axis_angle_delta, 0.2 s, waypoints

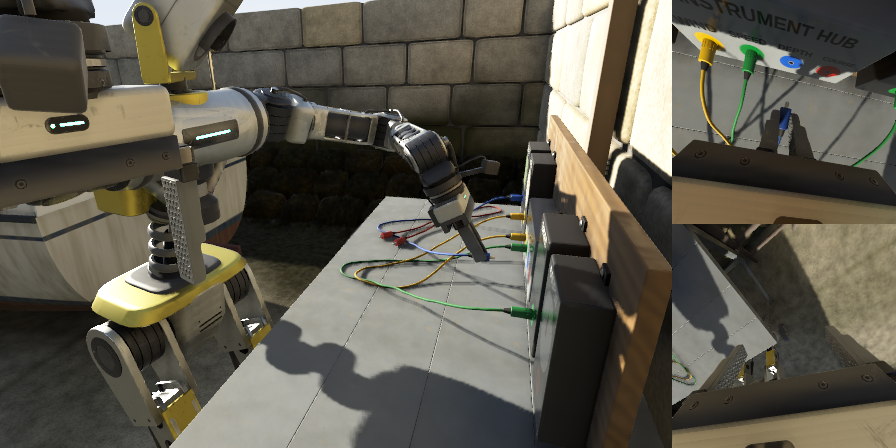R 381 -370 292, 0 0 -100, -21 -98 0, 110. L 489 243 83, 49 7 -87, 14 -99 0, 13. Base. Camera 619 -491 422, -47 80 -36, 87 49 -4

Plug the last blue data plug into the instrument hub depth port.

right position: 0.0 0.0 0.0
left position: 2.4 0.7 0.0; gripper: 0.0
base: 0.0 0.0 0.0
